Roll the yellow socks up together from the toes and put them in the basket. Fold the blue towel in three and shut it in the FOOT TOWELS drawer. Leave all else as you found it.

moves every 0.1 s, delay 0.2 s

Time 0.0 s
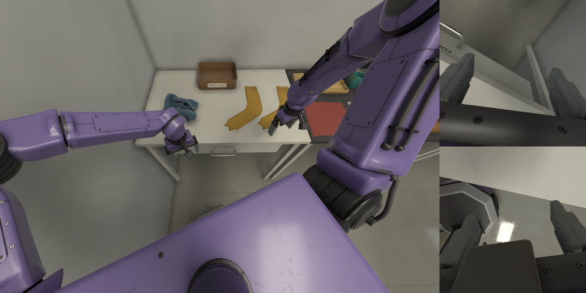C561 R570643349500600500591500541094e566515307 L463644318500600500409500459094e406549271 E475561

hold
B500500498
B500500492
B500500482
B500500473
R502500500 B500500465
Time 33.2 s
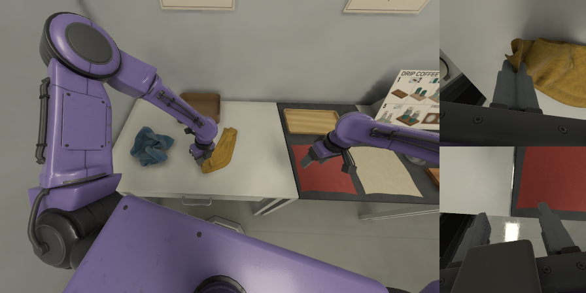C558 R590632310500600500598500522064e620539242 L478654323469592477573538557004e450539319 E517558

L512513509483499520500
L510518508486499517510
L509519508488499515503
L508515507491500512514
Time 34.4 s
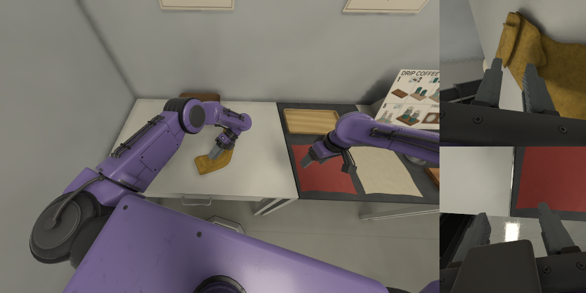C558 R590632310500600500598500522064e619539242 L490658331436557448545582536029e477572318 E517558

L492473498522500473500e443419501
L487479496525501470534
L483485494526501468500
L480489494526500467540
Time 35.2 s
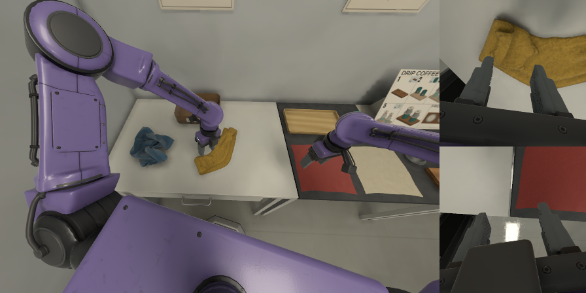C558 R590632310500600499598500522064e619539242 L483645332491599495577510563064e437527311 E517558

hold
hold
hold
hold
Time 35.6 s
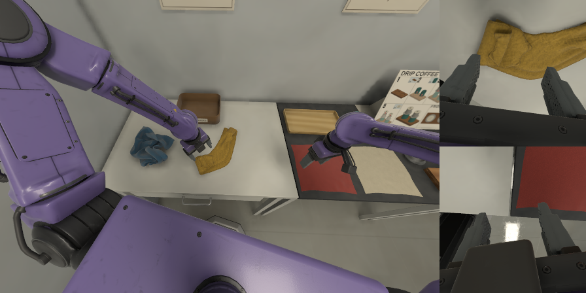C558 R590632310500600500598500522064e620539242 L480643330514598511577482562080e428520303 E517558

hold
hold
hold
L496517495499509501488
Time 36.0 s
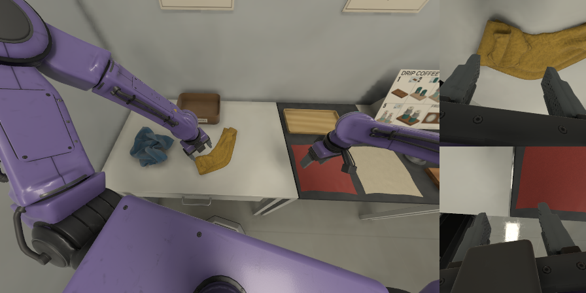C558 R590632310500600500598500522064e620539242 L480643330513598511577483562080e428520303 E517558

L491532490498518502480
L489542488498521503500e509524524
L492540491499519502500
L496537495500512501500
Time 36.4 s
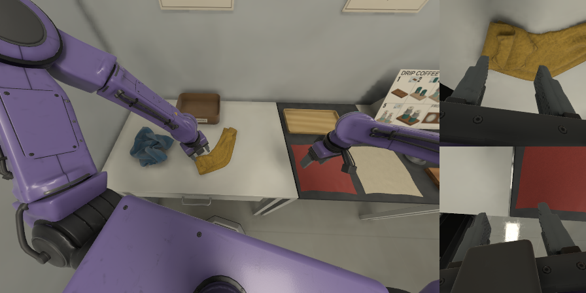C558 R590632310500600500598500522064e619539242 L477650327513599507585485551060e430525309 E517558

L500532499500505500492
L502525501502501498500e514517513
L503518501503500494483e494518511
L503510501504500489500
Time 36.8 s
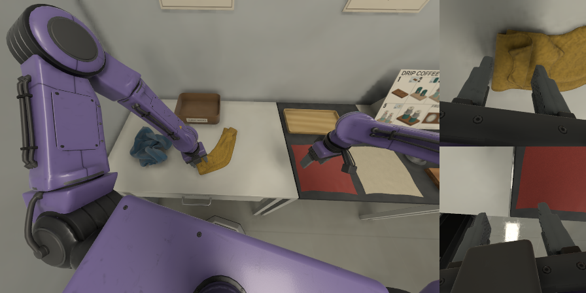C558 R590632310500600500598500522064e619539242 L476663326512599505591487538052e437531314 E517558

L503504501505500486490
L503500501507500484490
L502499502508500483490
L503500502507500484490
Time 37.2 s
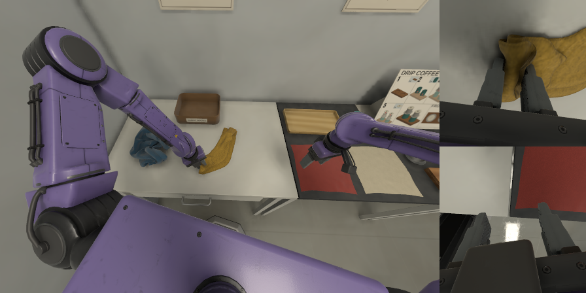C558 R589632310500600500598500522064e619539242 L477667326524597509589475538025e426540317 E517558

L503499502506500486492
L503499502504500490492
L502499501502500495495
L501499501501500499495
